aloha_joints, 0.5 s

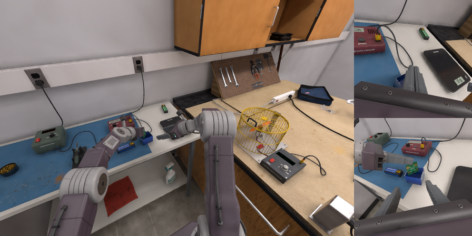R joints 29 38 96 77 51 58, 589 -255 1024, 66 50 -56, 61 -79 0, 64. L joints -24 65 46 49 19 133, 703 -169 1004, 64 -55 -54, -58 -81 14, 0. Torso joints 648. Camera 20 -44 1575, 71 -38 -59, -48 -88 0
[-0.419, 1.134, 0.804, 0.849, 0.330, 2.325, 0.00, 0.510, 0.658, 1.673, 1.342, 0.898, 1.016, 0.58, 0.648]

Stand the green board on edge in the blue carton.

[-0.416, 1.193, 0.815, 1.036, 0.289, 2.128, 0.00, 0.510, 0.658, 1.673, 1.342, 0.898, 1.016, 0.58, 0.648]
